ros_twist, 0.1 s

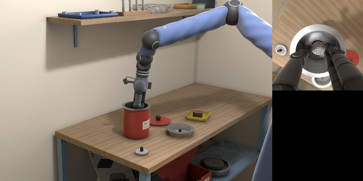R 829 -17 123, 11 7 -99, 58 -82 1, 47, tips 0 -34 189, 15 36 192, -15 34 192. Base. Camera -293 1249 708, 64 -72 -27, -74 -67 1

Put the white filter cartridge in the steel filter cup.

twist: {linear: {x: 0.000, y: 0.000, z: 0.000}, angular: {x: 0.00, y: 0.00, z: 0.00}}
gripper: {position: 0.050}
thumb: {thumb_x: 0.000, thumb_y: -0.054, thumb_z: 0.002}
index: {index_x: 0.000, index_y: 0.000, index_z: 0.000}
middle: {middle_x: 0.000, middle_y: 0.028, middle_z: 0.002}
cmd_vel: {linear: {x: 0.000, y: 0.000}, angular: {z: 0.00}}
